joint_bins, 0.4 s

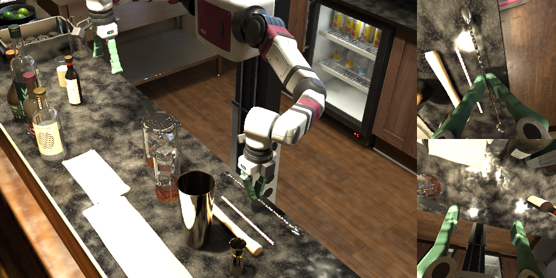R joints 108 0 14 -156 115 -152, 518 55 239, 0 0 -100, 0 -100 0, 100. L joints 22 76 59 -111 101 -113, 388 551 45, 2 -1 -100, -100 -3 -2, 1. Torso joints 878. Camera 1030 1240 904, -47 -65 -59, -81 59 0

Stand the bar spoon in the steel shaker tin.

131 128 122 128 125 127 255 144 136 116 153 115 157 0 128
